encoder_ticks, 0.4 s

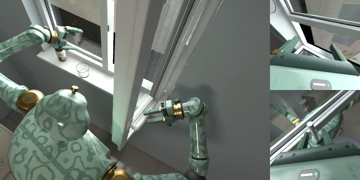R joints 76 49 -52 100 -75 123 5, 315 -162 447, -58 66 -48, 3 -57 -82, 44. L joints 84 104 -63 126 109 -56 -69, 403 417 451, 82 -23 -52, 48 -22 85, 110. Torso joints 722. Camera -29 -257 1191, 47 26 -84, 64 -76 12
2908,2606,1455,3184,1189,3445,2108,44,3009,3234,1327,3477,3294,1408,1261,110,722

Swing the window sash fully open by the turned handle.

2927,2609,1446,3152,1176,3483,2072,71,3009,3235,1328,3481,3291,1408,1266,110,722
